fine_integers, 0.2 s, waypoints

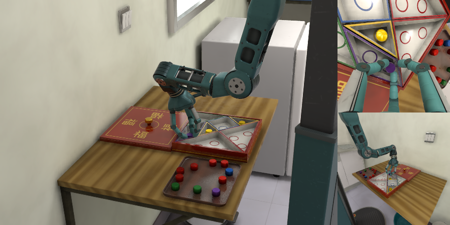R 354 7 42, -37 4 -93, -36 91 19, 26, tips 0 -21 153, 17 10 152, -20 11 153. Base. Camera -495 1176 820, 57 -70 -43, -79 -61 -4
35434,706,4205,5650,-27146,-1707,2553,0,-2142,15297,1662,960,15193,-1955,1129,15261,0,0,0

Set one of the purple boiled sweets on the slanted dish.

35573,692,3800,5613,-27139,-1688,2545,0,-2242,15297,1639,931,15165,-1955,1129,15161,8,0,-3
